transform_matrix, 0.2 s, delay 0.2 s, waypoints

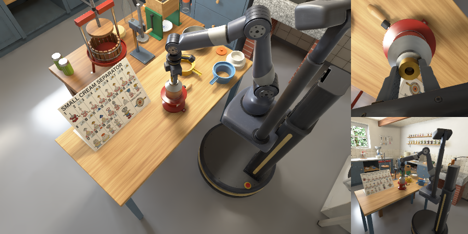R 442 242 227, 0 0 -100, -84 54 0, 33. Base. Camera -66 839 1155, 33 -39 -86, -76 -65 1
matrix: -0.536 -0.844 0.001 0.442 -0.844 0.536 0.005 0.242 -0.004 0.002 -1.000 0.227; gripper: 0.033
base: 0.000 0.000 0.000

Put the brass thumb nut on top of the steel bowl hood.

matrix: -0.994 -0.106 -0.001 0.442 -0.106 0.994 0.010 0.242 -0.001 0.010 -1.000 0.227; gripper: 0.021
base: 0.000 -0.001 0.000
